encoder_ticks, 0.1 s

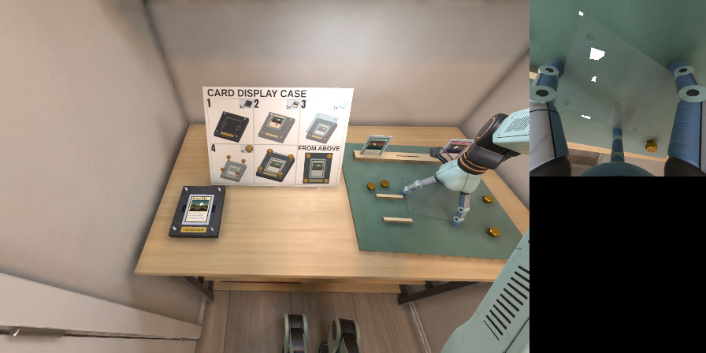R joints 31 27 90 7 53 65, 444 -272 20, 0 0 -100, -15 -99 0, 142, tips 0 -85 144, 73 42 145, -73 41 145. Torso joints 167. Base. Camera 54 216 571, 62 5 -78, 8 -100 0
2397,2360,3072,2123,2655,2784,142,0,-85,144,73,42,145,-73,41,145,167,0,0,2048

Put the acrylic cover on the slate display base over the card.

2398,2355,3067,2123,2668,2784,136,0,-76,147,57,33,151,-56,32,151,167,0,0,2048
